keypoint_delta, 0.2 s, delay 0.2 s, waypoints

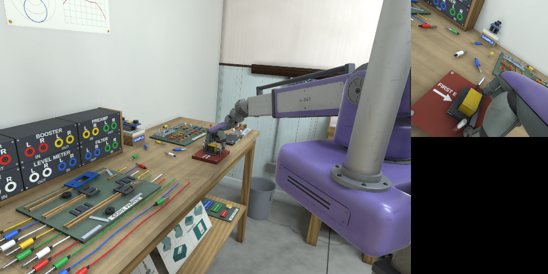R 58 436 1131, -7 99 -15, -90 0 43, 34, tips 13 9 122, 15 83 123, 7 32 70, -7 29 64, -17 31 56. Base. Camera 466, 2 32 95, 100 -5 0

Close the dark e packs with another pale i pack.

R500497500496501504505500500t500500500m500500500r500500500l501500500 B500500500
